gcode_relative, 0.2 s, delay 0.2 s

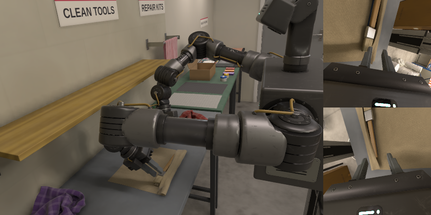R 499 -95 98, -22 32 -92, 97 2 -22, 52. L 475 93 64, -58 -29 -76, -79 -1 61, 26. Base. Camera 128 759 637, 38 -84 -38, -92 -38 -8

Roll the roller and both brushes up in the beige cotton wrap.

T1 G91 G1 X10.6 Y0.9 Z-3.6 A1.6 B-1.1 C-0.4 S51.8
T2 G91 G1 X12.2 Y-2.2 Z1.2 A-1.8 B-4.4 C0.9 S32.2
